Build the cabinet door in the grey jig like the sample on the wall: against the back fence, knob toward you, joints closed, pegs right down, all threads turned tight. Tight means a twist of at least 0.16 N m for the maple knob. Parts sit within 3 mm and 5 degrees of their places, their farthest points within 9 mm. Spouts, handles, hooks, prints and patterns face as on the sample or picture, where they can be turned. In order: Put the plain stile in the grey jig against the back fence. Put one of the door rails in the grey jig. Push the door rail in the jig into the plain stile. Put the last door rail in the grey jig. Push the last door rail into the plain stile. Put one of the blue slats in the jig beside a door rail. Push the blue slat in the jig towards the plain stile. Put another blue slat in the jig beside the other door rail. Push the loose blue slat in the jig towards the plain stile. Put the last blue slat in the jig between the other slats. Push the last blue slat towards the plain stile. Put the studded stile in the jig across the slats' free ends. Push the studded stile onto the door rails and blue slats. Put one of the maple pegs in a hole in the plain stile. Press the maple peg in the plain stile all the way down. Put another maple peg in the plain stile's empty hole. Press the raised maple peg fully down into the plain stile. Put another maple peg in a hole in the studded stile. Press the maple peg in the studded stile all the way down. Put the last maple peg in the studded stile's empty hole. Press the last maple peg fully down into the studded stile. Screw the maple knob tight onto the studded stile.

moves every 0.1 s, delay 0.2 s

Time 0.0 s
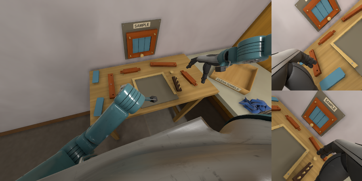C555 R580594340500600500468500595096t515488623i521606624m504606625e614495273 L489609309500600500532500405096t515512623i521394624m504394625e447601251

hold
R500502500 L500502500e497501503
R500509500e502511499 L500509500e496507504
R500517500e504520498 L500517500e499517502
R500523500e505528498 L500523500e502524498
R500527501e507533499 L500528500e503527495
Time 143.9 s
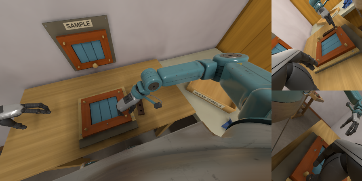C555 R487616294494600498406494467013t515527625i515567626m506543574e582561315 L391603283511599509423514437096t515510624i523396625m506397626e367544197

hold
R501500501500501500500 L501500501t500494501i500502500m500502500
R506499505499503501500 L505501503499499501500t500488501i500507500m500508500
R514497510499505502500 L512501507498497502500t500484501i500510500m500512500
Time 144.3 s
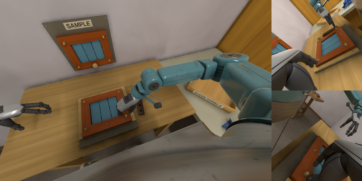C555 R487616294494600498406494468013t515527625i515567626m506543574e582561315 L391603283511599509423514437096t515512623i524397625m506394625e367544197

R526495517499509502500 L524502514498493502500t500487500m500512500
R536494523500513501500 L534504520499491502500t500489500i500508499m500512500
R542492528500514501500 L541505524499489501500i500509500m500511500
R545492530500514501500 L545505526499488501500t500493500i500502500m500502500
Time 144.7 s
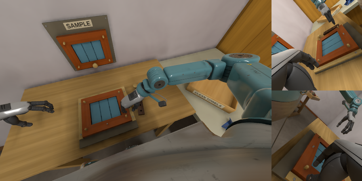C555 R497614301492600498402491481013t515527625i515567626m506543574e595558309 L400604288507599507429510431070t515494624i524409625m506409625e367548201

R546491531500513501500 L546504527499487501500t501483499i500506500m500506499
R546492531500511501500 L546505527499487500500t501500500i501500500m500501500
R546492531500508501500 L546505528499487500500t501494500i500506500m500506500
R546492531500505501500 L546505528499487501500t500508501i500501500m500501501
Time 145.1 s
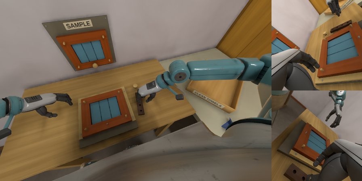C555 R517610314489599500401489499013t515527625i515567626m506543574e613549296 L420606300505600506442508419051t515482624i524416626m506416625e369560214

R546492531500504501500 L546505528499487501500
R545491531500504501500 L545505528499487501500t499506500m500499500
R543491529500503501500 L545505527499487500500
R540493526500503501500 L546505527500487500500
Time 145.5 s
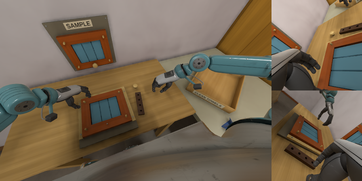C555 R534607325488599501401488506013t515527625i515567626m506543574e621542286 L437608310503600505456506410056t515488625i524417626m506417626e380573234

R531495521500503501500 L546505527499488501500e541516544
R521496515 L546505528499488501500e544511542
R511498508 L546505528499487500500
L546505527499487500500
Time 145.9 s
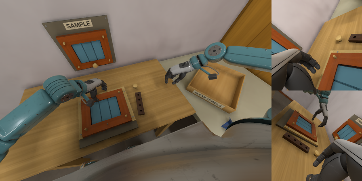C555 R550604335486599501402486510013t515527625i515567626m506543574e623540282 L457610322501600504474504404058t515490624i524417626m506417625e397581253

L546505527499488500500
L546505527499488500500
L546505527499488500500e553492526
L545505526499488500500e549480527
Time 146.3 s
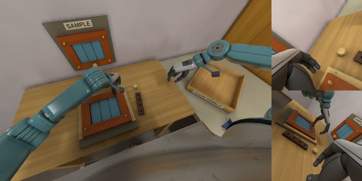C555 R551604337486599501401486510013t515527625i515567626m506543574e623540282 L479613335501600501495501400058t515490624i524417626m506417625e421583266

L542507525500489500500e544471526
L536509522500490500500e540470521
L522514514500494500500e526480512
L509517507e511491505
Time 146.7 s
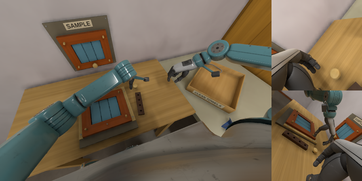C555 R551604337486599501401486510013t515527625i515567626m506543574e623540282 L498616345500600500512500401058t515490624i524417626m506417625e441572277

L501512502500499499500e502497501
hold
hold
hold
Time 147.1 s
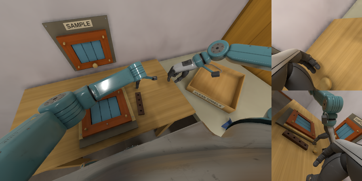C555 R551604337486599501401486510013t515527625i515567626m506543574e623540282 L500621347500600500515500401058t515490624i524417626m506417625e444570278

L497504501t500494500i500505500m500506500
L495508502t500488500i500511500m500511500e496499501
L496511501t500488500i500512500m500512500e497498502
L498512501t500489500i500512500m500512500e500499501
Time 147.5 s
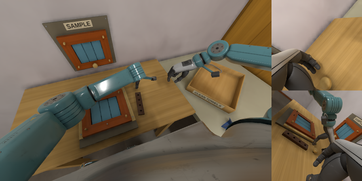C555 R551604336486599501402486510013t515527625i515567626m506543574e623540282 L499623347500600500515500401043t515482625i524424626m506424625e443570278

L500513500t500490500i500506500m500505500e503502499
L501512500t500497500i500506500m500505500
L500508500t500496500m500504500
R500500500 Lt501496499i500503499m500503499
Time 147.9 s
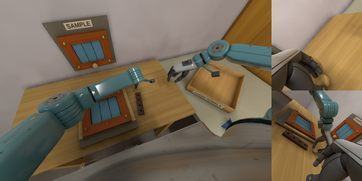C555 R551604337486599501402486510013t515527625i515567626m506543574e623540282 L499628347500600500515500401026t515474625i524433626m506433625e444570278

Lt501486496i499506498m500505498
Lt502479493i499509497m500508496
Lt502482495i499508498m500507497
Li499509498m500508497
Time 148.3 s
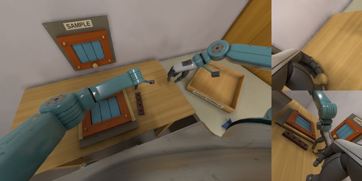C555 R551604337486599501402486510013t515527625i515567626m506543574e623540282 L498628347500600500515500401023t515472624i524434625m506434625e444570278

hold
Lt501484496
Lt501485496m499507498
Lt501486496i498508498
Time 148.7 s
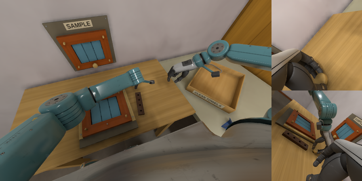C555 R551604337486599501402486510013t515527625i515567626m506543574e623540282 L498628347500600500515500401023t515472624i525434625m507434625e444570278

Lt501487496i498507498m500506498
Lt501488497
L500499500t501489497i499506498m500505498
L500491500
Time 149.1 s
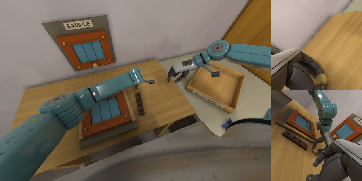C555 R551604337486599501402486510013t515527625i515567626m506543574e623540282 L498628347500600500515500401023t515472624i524434625m506434625e444570278

L500480500t501488497
L499468498500499500500t501487496i499507498m500506498e492482509
L498462495500496500500t501486496e489476510
L493469487500491500500i499508498e488484507
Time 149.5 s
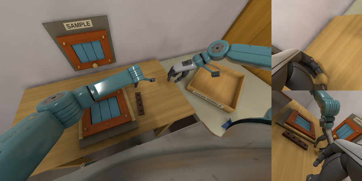C555 R551604337486599501402486510013t515527625i515567626m506543574e623540282 L498620347500600500515500401023t515472624i524434625m506434625e442567280

L488481478500485500500t502484496m500507498e488496501
L485491474500482500500e489500499
L484498472500480500500e490498500
L484501472499480500500t501485496e492500500
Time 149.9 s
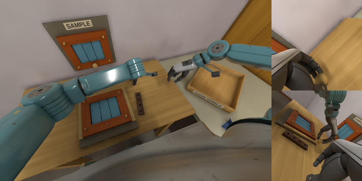C555 R551604337486599501402486510013t515527625i515567626m506543574e623540282 L493611337501600501537501407023t515472624i524434625m506434625e436563281

L484501472499480500500e493500499
L484501471499480500500t501487496e494499499
L484501471499480501500t501488497i499507498m500506498e495502499
L485501472499480501500e495501499
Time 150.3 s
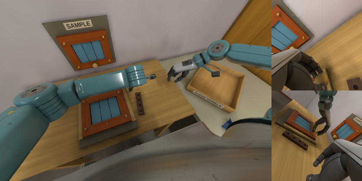C555 R551604337486599501402486510013t515527625i515567626m506543574e623540282 L487611327501600501560500420023t515472624i524434625m506434625e432562281

L485501472499480500500e494492502
L485501471500480500500e493478506
L484501471500480500500e493473507
L485500473499481500500e495474506
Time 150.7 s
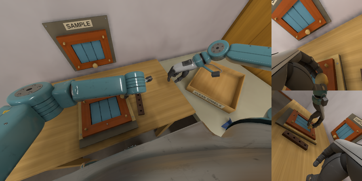C555 R551604337486599501402486510013t515527625i515567626m506543574e623540282 L479611313501600502582500443023t515472624i524435625m506434625e430559282

L486500476499482500500e497480504
L489501481499486500500e498487502
L492501486499490500500e498492501
L496500493e500496501
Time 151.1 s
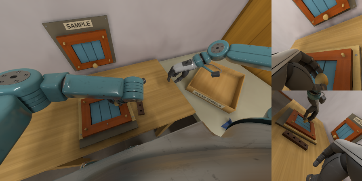C555 R551604337486599501402486510013t515527625i515567626m506543574e623540282 L473611304501600501593500463023t515472624i524435625m506434625e428550284

L499500498
hold
hold
hold
B499501500
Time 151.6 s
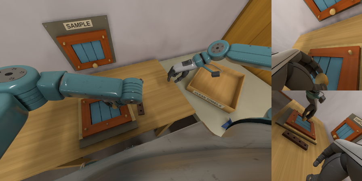C555 R551604337486599501402486510013t515527625i515567626m506543574e623540282 L473611302501600501594500466023t515472624i524435625m506434625e427549284

B493507500
B483518501
B474528502
B470532502
B473528501
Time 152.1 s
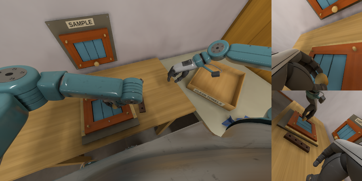C555 R551604336486599501402486510013t515527625i515567626m506543574e623540282 L473611302500600500594500466023t515472624i524435625m506434625e427549283

B482518501
B494507500
hold
hold
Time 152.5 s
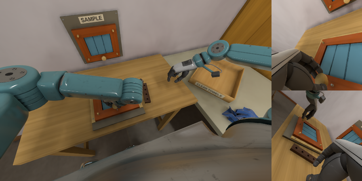C555 R551603337486599502401486510013t515527625i515567626m506543574e623540283 L473611303501600501594500466023t515472624i524435625m506434625e428549285

hold
hold
hold
hold
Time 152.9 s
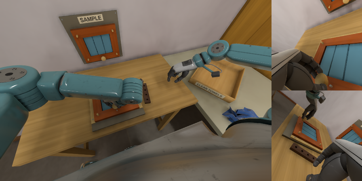C555 R551604337486599501402486510013t515527625i515567626m506543574e623540282 L473611302501600501594500466023t515472624i524435625m506434625e427549284

L500506500
L500512499e501511498
L500514499e501514497
L500512500500499501500e501513497
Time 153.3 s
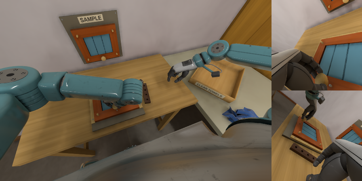C555 R551604337486599501402486510013t515527625i515567626m506543574e623540282 L473613302500600501594500466023t515472624i524435625m506434625e428551283

L500510500e501510498
L500508500t502488497e500508498
L500506500
L500506500
